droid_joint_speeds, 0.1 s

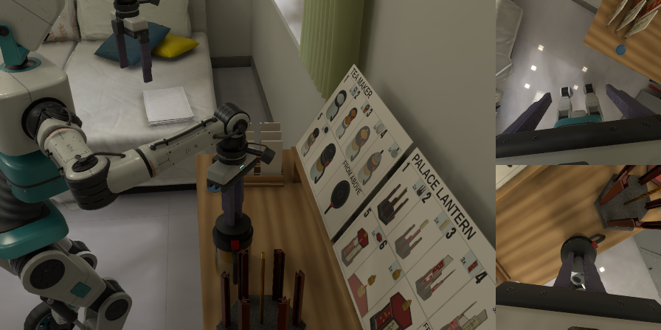R joints 62 105 -53 95 98 -99 -113, 288 -600 173, 0 0 -100, -96 -28 0, 22. L joints 133 2 -95 77 -47 97 -105, 370 -48 341, 0 0 -100, 0 -100 0, 128. Torso joints 334. Base. Camera -274 -1300 926, 54 63 -56, 76 -65 0

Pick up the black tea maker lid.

[-0.02, 0.00, -0.05, -0.01, 0.00, 0.07, -0.01, 1.00, -0.01, -0.02, 0.00, -0.03, 0.00, 0.01, -0.01, 0.00, 0.000, 0.000, 0.000, 0.00]
